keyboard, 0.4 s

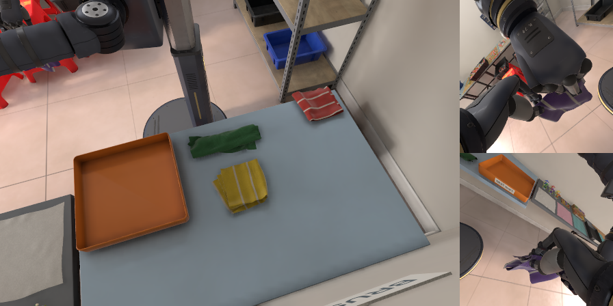R -722 639 802, 0 100 0, 11 0 -99, 0, tips 13 34 125, 23 47 124, 4 47 126, -10 43 56, -22 42 51. L -816 638 791, 0 100 0, 11 0 -99, 0, tips 16 -34 125, 25 -48 125, 8 -49 126, -10 -43 56, -22 -42 51. Base. Camera 847, -3 89 45, 100 3 0

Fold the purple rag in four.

L> s1 B 1 0 6.4
